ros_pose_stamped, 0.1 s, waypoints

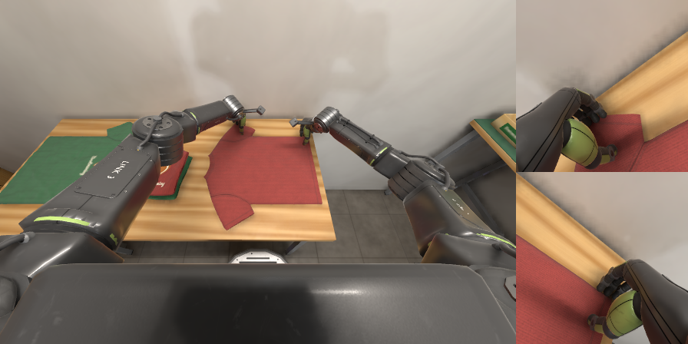R 633 -207 16, -1 0 -100, 100 1 -1, 38, tips 15 20 125, 21 73 125, 4 73 125, -12 74 122, -27 76 110. L 699 74 16, 1 0 -100, -100 0 -1, 44, tips 15 -17 124, 21 -76 125, 4 -76 125, -12 -77 122, -27 -79 109. Base. Head 0 58. Camera 91 -1 596, 53 0 -85, 0 -100 0
right_pose: {position: {x: 0.6333, y: -0.2071, z: 0.0156}, orientation: {x: -0.703, y: -0.711, z: 0.001, w: 0.004}}
right_gripper: {position: 0.0375}
right_thumb: {thumb_x: 0.0147, thumb_y: 0.0204, thumb_z: 0.1247}
right_index: {index_x: 0.0210, index_y: 0.0726, index_z: 0.1251}
right_middle: {middle_x: 0.0041, middle_y: 0.0733, middle_z: 0.1252}
right_ring: {ring_x: -0.0124, ring_y: 0.0736, ring_z: 0.1218}
right_little: {little_x: -0.0272, little_y: 0.0761, little_z: 0.1096}
left_pose: {position: {x: 0.6989, y: 0.0735, z: 0.0156}, orientation: {x: -0.707, y: 0.707, z: -0.005, w: 0.002}}
left_gripper: {position: 0.0440}
left_thumb: {thumb_x: 0.0146, thumb_y: -0.0170, thumb_z: 0.1243}
left_index: {index_x: 0.0208, index_y: -0.0759, index_z: 0.1252}
left_middle: {middle_x: 0.0041, middle_y: -0.0762, middle_z: 0.1248}
left_ring: {ring_x: -0.0124, ring_y: -0.0770, ring_z: 0.1217}
left_little: {little_x: -0.0273, little_y: -0.0790, little_z: 0.1087}
base: {forward: 0.0000, left: 0.0000, turn_left: 0.000}
head: {pan: 0.001, tilt: 1.012}

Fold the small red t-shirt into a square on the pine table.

right_pose: {position: {x: 0.6329, y: -0.2075, z: 0.0115}, orientation: {x: -0.707, y: -0.707, z: 0.000, w: 0.000}}
right_gripper: {position: 0.0302}
right_thumb: {thumb_x: 0.0157, thumb_y: 0.0265, thumb_z: 0.1237}
right_index: {index_x: 0.0210, index_y: 0.0685, index_z: 0.1251}
right_middle: {middle_x: 0.0041, middle_y: 0.0684, middle_z: 0.1252}
right_ring: {ring_x: -0.0124, ring_y: 0.0686, ring_z: 0.1218}
right_little: {little_x: -0.0272, little_y: 0.0731, little_z: 0.1096}
left_pose: {position: {x: 0.6983, y: 0.0741, z: 0.0111}, orientation: {x: -0.708, y: 0.707, z: 0.000, w: 0.000}}
left_gripper: {position: 0.0376}
left_thumb: {thumb_x: 0.0157, thumb_y: -0.0221, thumb_z: 0.1243}
left_index: {index_x: 0.0208, index_y: -0.0710, index_z: 0.1252}
left_middle: {middle_x: 0.0041, middle_y: -0.0723, middle_z: 0.1252}
left_ring: {ring_x: -0.0124, ring_y: -0.0720, ring_z: 0.1217}
left_little: {little_x: -0.0273, little_y: -0.0720, little_z: 0.1087}
base: {forward: 0.0000, left: -0.0002, turn_left: -0.001}
head: {pan: -0.009, tilt: 1.009}
